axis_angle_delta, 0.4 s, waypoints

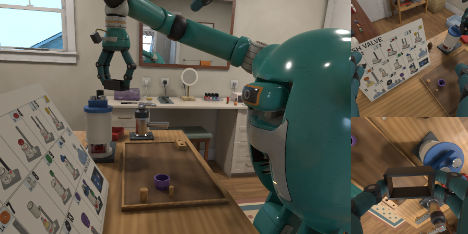R 529 -163 260, 0 0 -100, 75 -66 0, 60, tips 0 -38 145, 12 39 146, -12 39 146. L 425 231 425, 70 -45 -56, -57 -82 -4, 126, tips 0 75 145, 12 -74 147, -12 -74 147. Base. Camera 495 589 333, -19 -95 -23, -98 18 5

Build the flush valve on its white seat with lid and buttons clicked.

right position: 4.2 -3.3 0.4; rotation: 0.00 0.00 1.00 26.0; gripper: 4.5; thumb: 0.0 1.9 -0.4; index: 0.0 -1.5 -0.2; middle: 0.0 -1.5 -0.2
left position: 0.0 0.0 0.0
base: 0.0 0.0 0.0
